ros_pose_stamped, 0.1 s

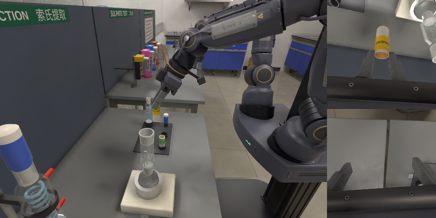R 337 -368 268, 0 0 -100, 0 100 0, 110. L 564 110 290, 50 0 -86, 0 100 0, 25. Camera 548 650 561, -2 -88 -48, -100 1 1
right_pose: {position: {x: 0.3373, y: -0.3684, z: 0.2679}, orientation: {x: 0.000, y: -1.000, z: -0.001, w: 0.001}}
right_gripper: {position: 0.1100}
left_pose: {position: {x: 0.5635, y: 0.1096, z: 0.2903}, orientation: {x: -0.001, y: 0.966, z: -0.001, w: 0.260}}
left_gripper: {position: 0.0247}

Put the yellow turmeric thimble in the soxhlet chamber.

right_pose: {position: {x: 0.3373, y: -0.3684, z: 0.2679}, orientation: {x: 0.000, y: -1.000, z: 0.000, w: 0.000}}
left_pose: {position: {x: 0.5714, y: 0.1558, z: 0.3210}, orientation: {x: -0.001, y: 0.966, z: 0.001, w: 0.260}}
left_gripper: {position: 0.0234}
